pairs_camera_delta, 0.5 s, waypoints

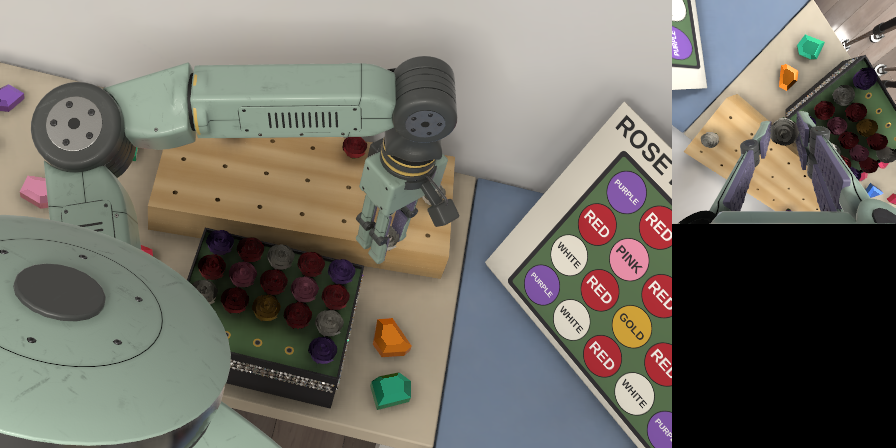R 62 13 1380, -13 59 80, -79 42 -44, 31. Base. Camera 1261, 13 -59 -79

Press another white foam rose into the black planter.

position x=-100 y=+86 z=-68 rotation rx=-0.6 ry=+1.0 rz=+1.7 grip=-8 | base forward=+0 left=+0 turn_left=+0.0
